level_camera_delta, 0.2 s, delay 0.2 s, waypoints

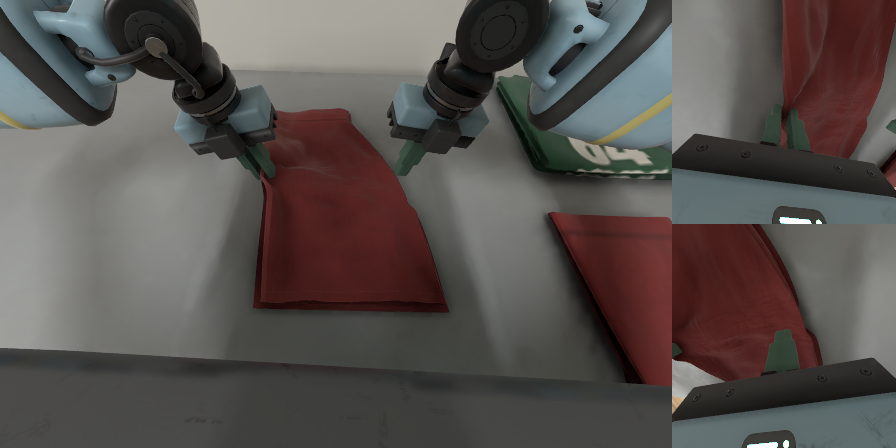R 108 301 304, -21 98 7, 98 21 4, 0. L -116 301 297, 21 97 9, 98 -21 3, 10. Base. Head 3 57. Camera 387, 0 84 54, 100 0 0

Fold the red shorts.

R500481501502501502501 L500480500503500498496 B500500500 E500500
